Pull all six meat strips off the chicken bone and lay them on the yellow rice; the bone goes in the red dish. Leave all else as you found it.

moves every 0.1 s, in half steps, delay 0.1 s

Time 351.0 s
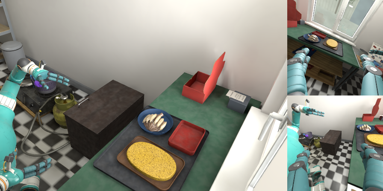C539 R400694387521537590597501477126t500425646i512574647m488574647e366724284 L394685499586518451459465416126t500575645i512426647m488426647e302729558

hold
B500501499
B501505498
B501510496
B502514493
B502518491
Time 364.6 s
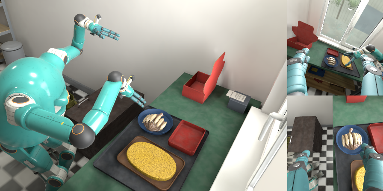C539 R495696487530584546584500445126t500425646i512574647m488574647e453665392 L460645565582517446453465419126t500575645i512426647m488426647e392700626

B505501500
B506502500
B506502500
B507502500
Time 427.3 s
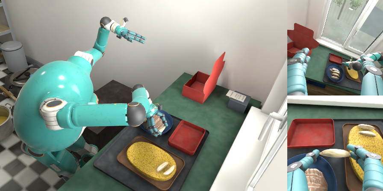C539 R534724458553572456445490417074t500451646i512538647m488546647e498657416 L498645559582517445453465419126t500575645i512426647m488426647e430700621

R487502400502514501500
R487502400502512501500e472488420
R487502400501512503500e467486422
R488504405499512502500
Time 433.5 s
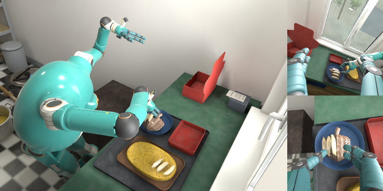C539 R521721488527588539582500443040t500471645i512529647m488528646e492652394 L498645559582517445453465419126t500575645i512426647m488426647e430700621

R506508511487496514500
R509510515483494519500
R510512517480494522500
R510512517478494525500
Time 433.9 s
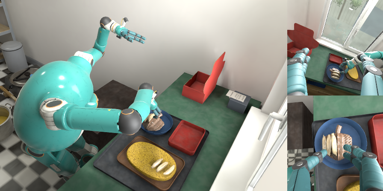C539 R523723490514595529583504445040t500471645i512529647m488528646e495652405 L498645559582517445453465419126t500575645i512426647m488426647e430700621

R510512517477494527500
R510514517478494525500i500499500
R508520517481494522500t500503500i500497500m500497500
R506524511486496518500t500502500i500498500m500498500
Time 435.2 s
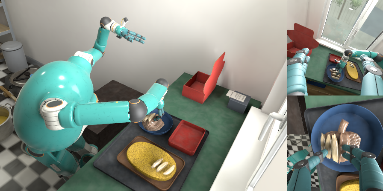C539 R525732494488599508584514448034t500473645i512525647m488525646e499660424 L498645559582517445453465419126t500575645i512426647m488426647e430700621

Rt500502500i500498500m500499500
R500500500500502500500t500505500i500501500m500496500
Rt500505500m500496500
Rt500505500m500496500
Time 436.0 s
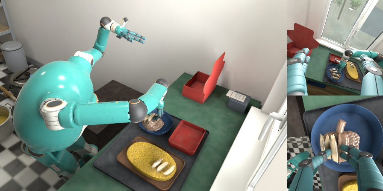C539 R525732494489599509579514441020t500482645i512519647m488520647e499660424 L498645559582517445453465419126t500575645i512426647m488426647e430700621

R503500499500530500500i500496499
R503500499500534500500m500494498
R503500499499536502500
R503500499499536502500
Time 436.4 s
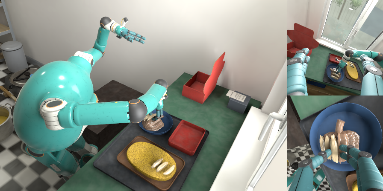C539 R525732494491599511565514425019t500482645i512519647m488519647e499659422 L498645559582517445453465419126t500575645i512426647m488426647e430700621

R503500499500536500500e497484497
R503500499500536500500
R502500501500534500500
R502500501500534500500
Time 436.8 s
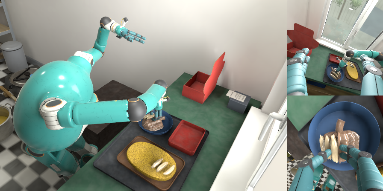C539 R526732494494599513542514410019t500482645i512519646m488519647e499656421 L498645559582517445453465419126t500575645i512426647m488426647e430700621

R503500499500536500500
R503500499500536500500
R501498498500536500500
R501498498500536500500
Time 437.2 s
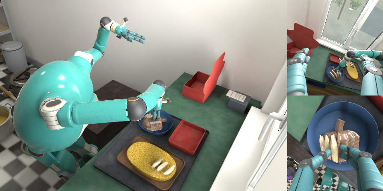C539 R527732494498599514517514402019t500482645i512519646m488519647e498655421 L498645559582517445453465419126t500575645i512426647m488426647e430700621

R502500501502534501500
R502500501501534503500
R503498499499536502500
R502500501500536500500
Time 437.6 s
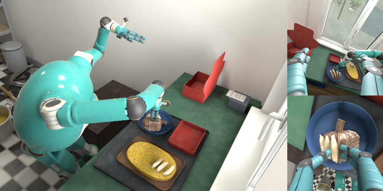C539 R527732494501599514490514402019t500482645i512519646m488519647e498653420 L498645559582517445453465419126t500575645i512426647m488426647e430700621

R502500501500534500500
R503498499500534500500
R502500501500534500500e496482509
R500500500500534500500
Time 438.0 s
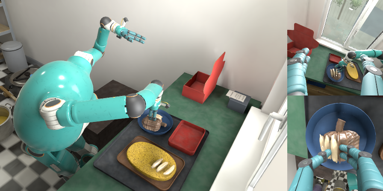C539 R528732494505599513464514408019t500482645i512518646m488519647e497651421 L498645559582517445453465419126t500575645i512426647m488426647e430700621

R500498500499536502500i500498499
R503500499499536502500
R503500499500534500500
R503500499500534500500
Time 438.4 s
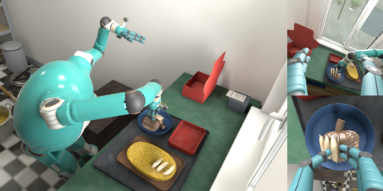C539 R528732494509599511438514422019t500482645i512519646m488519647e496647423 L498645559582517445453465419126t500575645i512426647m488426647e430700621

R502500501500536500500
R502500501500536500500
R502500501500534500500
R502500501499534502500
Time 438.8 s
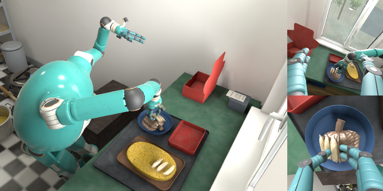C539 R529732494512599508420514442019t500482645i512519646m488519647e496645425 L498645559582517445453465419126t500575645i512426647m488426647e430700621

R503500499499536502500
R503500499500536500500
R502500501500534500500
R502500501500534500500
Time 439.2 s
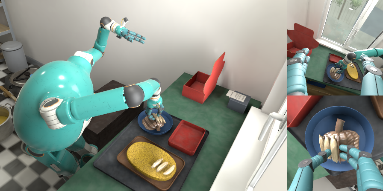C539 R529732493513599505409514462019t500482645i512519646m488519647e495644427 L498645559582517445453465419126t500575645i512426647m488426647e430700621

R502500501500532500500e495490515
R503500499500528500500
R503498499500518500500
R500500500500510500500i500498500
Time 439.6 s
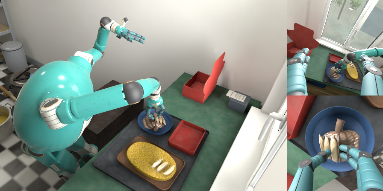C539 R530732493514599502402514484019t500482645i512519646m488519647e495642430 L498645559582517445453465419126t500575645i512426647m488426647e430700621

R500500500500506500500m500494498
hold
hold
hold
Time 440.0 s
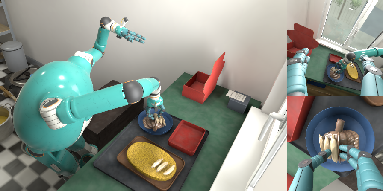C539 R530732493514599502402514487020t500482645i512519647m488519647e494642431 L498645559582517445453465419126t500575645i512426647m488426647e430700621

Rt500502499i500499500m500497499
Rt500499500i500499500m500499500
Rt500498500i500502500m500502500
Rt500497500i500503500m500503500
Ri500504500m500503500
Rt500497500i500502500
hold
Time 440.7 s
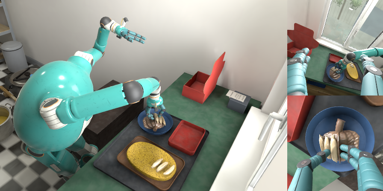C539 R530732493514599502402514487026t500479645i512522647m488522647e494642431 L498645559582517445453465419126t500575645i512426647m488426647e430700621

hold
R500494500500498500500t500498500i500501500
R499482502498494499500
R499478502495486496500t500497500i500503500m500503500
R497488501492478492500t500497500
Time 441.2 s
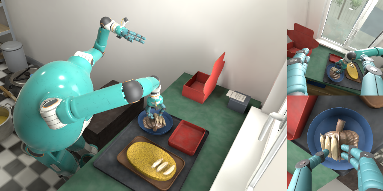C539 R530729494515599501403515481030t500476645i512523647m488523647e494640431 L498645559582517445453465419126t500575645i512426647m488426647e430700621

R497496501489472491500t500495500i500505500m500505500
R500500500490468489500
R500500500490468489500t500495500i500505500m500505500
R500498500490468489500i500504500m500504500
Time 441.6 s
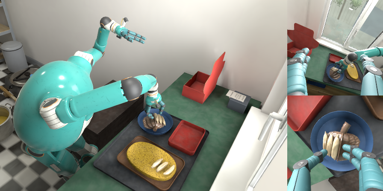C539 R530728493522598498410520461039t500471646i512527647m488527647e493639432 L498645559582517445453465419126t500575645i512426647m488426647e430700621

R499498502487468490500t500495500i500505500m500506500
R497500501487468490500i500504500e491484516
R497500501490470489500t500495500i500506500m500505500
R497500501490468489500t500496500i500504500m500504500
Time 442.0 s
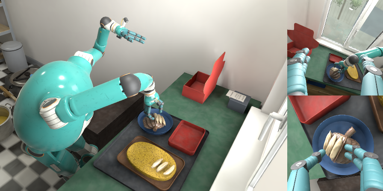C539 R530728494530595496424522439049t500466646i512532647m488533647e492636434 L498645559582517445453465419126t500575645i512426647m488426647e430700621

R500500500490468489500t500494500i500506500m500505500
R500500500490468489500m500504500
R499498502489468491500t500494500i500506500m500506500
R497498501489470491500t500496500
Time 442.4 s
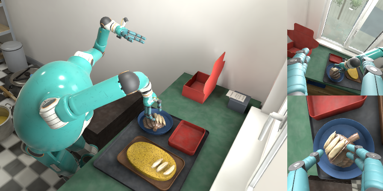C539 R530727494540592497446521419061t500460646i512539647m488538647e490633435 L498645559582517445453465419126t500575645i512426647m488426647e430700621

R498500499490468489500t500495500i500505500m500506500
R500500500490468489500i500504500
R500498500490468489500t500495500i500505500m500505500
R497498501490468489500t500496500i500504500
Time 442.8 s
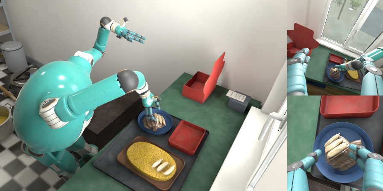C539 R530727494548588500469517407072t500455646i512544647m488544647e490632435 L498645559582517445453465419126t500575645i512426647m488426647e430700621

R498498499490468489500t500494500i500506500m500506500
R500500500489470491500m500504500
R500500500487470490500t500494500i500506500m500506500e495490502
R500500500490468489500t500496500
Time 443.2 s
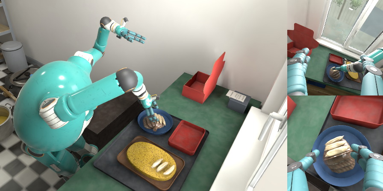C539 R530727494554584505493510401083t500449646i512550647m488549647e489630435 L498645559582517445453465419126t500575645i512426647m488426647e430700621

R498500499490468489500t500495500i500505500m500506500
R499500497490468489500e495490498
R500498500489470491500t500496500i500505500m500505500
R500498500491474491500t500497500
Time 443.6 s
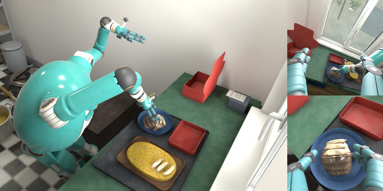C539 R530727494558581511515502401092t500445646i512554647m488554647e488628435 L498645559582517445453465419126t500575645i512426647m488426647e430700621

R500500500494480493500t500497500
R501500498495486496500
hold
R500500500498498499500
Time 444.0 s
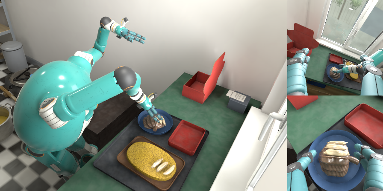C539 R530727494560579515529497404098t500442646i512557647m488557647e488628434 L498645559582517445453465419126t500575645i512426647m488426647e430700621

hold
hold
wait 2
R503516497t500499500i500501500m500502500
R508530492500502500500
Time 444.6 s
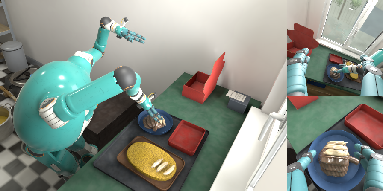C539 R530728494560579515529496404098t500442646i512557647m488557647e488628434 L498645559582517445453465419126t500575645i512426647m488426647e430700621

R505536493
R501530498e510522507
R500518500e506514507
Re501502503
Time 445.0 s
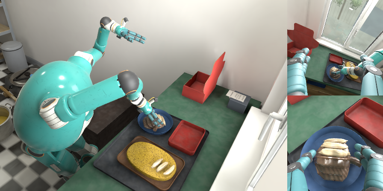C539 R531734493560579514528496404100t500441646i512557647m488558647e490633435 L498645559582517445453465419126t500575645i512426647m488426647e430700621

hold
Rt500505500i500497500m500497500
Rt500513500i500490500m500490500
Ri500489500m500490500
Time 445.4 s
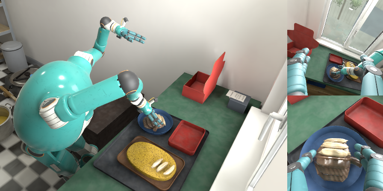C539 R531734493560579514528496404092t500445646i512554647m488555647e490633435 L498645559582517445453465419126t500575645i512426647m488426647e430700621

Rt500506500i500489500m500490500
Rt500495500i500502500m500501500
Rt500496500i500503500m500501500
Rt500501500i500501500m500498500
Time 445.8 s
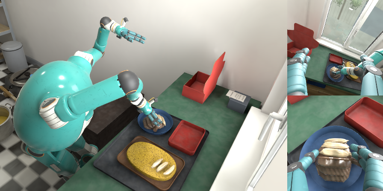C539 R531734493560579514528496404087t500447646i512549647m488552647e490633435 L498645559582517445453465419126t500575645i512426647m488426647e430700621

Rm500497500
Rt500504500i500497500m500496500
Rt500503500i500497500m500496500
hold
hold
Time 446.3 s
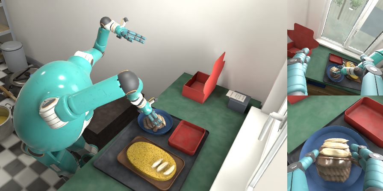C539 R531734493560579514528496404082t500449646i512546647m488550647e490633435 L498645559582517445453465419126t500575645i512426647m488426647e430700621

R500480500t500503500m500496500
R499462497
R498452484500506500500i500499500
R498456466500516500500t500504500m500496500e486470468
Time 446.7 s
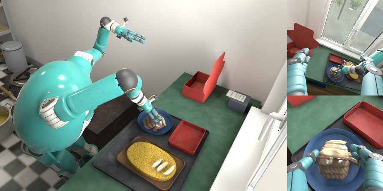C539 R531729492560579514528496404082t500449646i512546647m488550647e489630433 L498645559582517445453465419126t500575645i512426647m488426647e430700621

R495472443498526499500e495486456
R492492424497532501500e498496460
R491502417497536501500e497494468
R492502415497536501500e494490469
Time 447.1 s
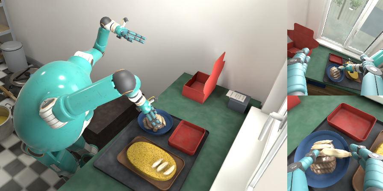C539 R529724476561579499504495400081t500450646i512545647m488550647e487626424 L498645559582517445453465419126t500575645i512426647m488426647e430700621

R492500415497536501500e493492471
R493502416497538501500e501506459
R493502416497538501500e505518450
R492502413497536501500e500512452
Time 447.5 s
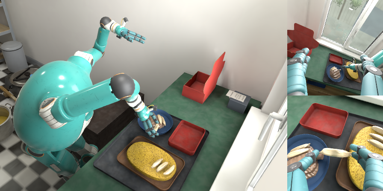C539 R527724459559579483480494402081t500450646i512545647m488550647e486626418 L498645559582517445453465419126t500575645i512426647m488426647e430700621

R492502415497536501500e493502462
R492502415497538501500e491498465
R492502415497536501500e492504459
R493502416498536499500e494518445
